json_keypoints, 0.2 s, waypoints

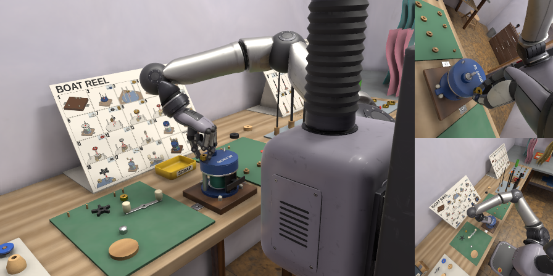R 397 -93 111, -1 1 -100, -90 -43 0, 6, tips 13 26 104, 13 51 106, 5 38 53, -9 36 46. Base. Camera -158 409 429, 69 -64 -35, -69 -72 -5
{"arm": {"points": [398.2, -93.4, 230.6, 408.9, -87.0, 110.5, 385.7, -98.1, 110.6], "thumb": [13.1, 26.4, 104.2], "index": [12.9, 51.4, 105.6], "middle": [5.4, 38.1, 52.7], "ring": [-8.5, 36.4, 46.4]}, "base": [0.0, 0.0, 0.000]}

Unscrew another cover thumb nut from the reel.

{"arm": {"points": [399.0, -92.9, 229.8, 413.5, -85.3, 109.7, 383.2, -99.8, 109.8], "thumb": [13.6, 21.2, 104.5], "index": [12.8, 57.5, 105.9], "middle": [5.4, 38.1, 52.6], "ring": [-8.5, 35.6, 46.4]}, "base": [0.0, 0.7, 0.000]}
